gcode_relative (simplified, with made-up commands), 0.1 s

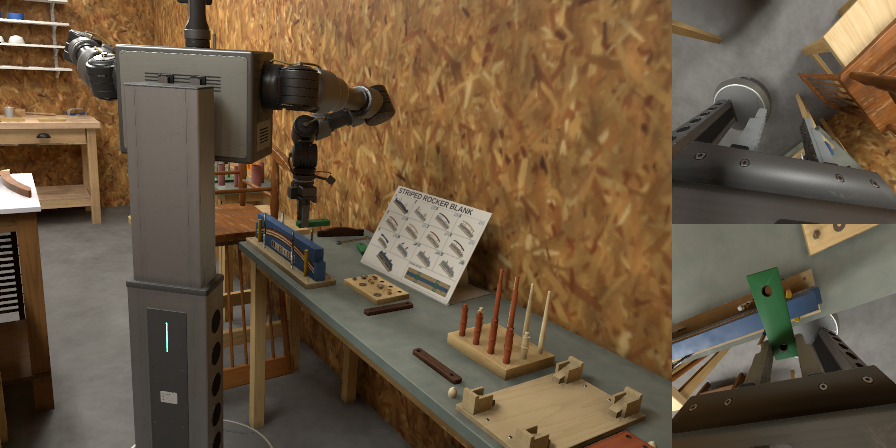R 284 -231 189, 2 0 -100, -84 -54 -1, 31. L 437 316 312, 1 0 -100, 95 -32 1, 48. Base. Camera -1392 -617 667, 95 16 -27, 18 -98 5

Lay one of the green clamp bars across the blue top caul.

T1 G91 G1 X-0.3 Y-0.6 Z-0.2 A0.0 B0.0 C0.0 S0.0
M100 (base) 0.7 0.0 0.5
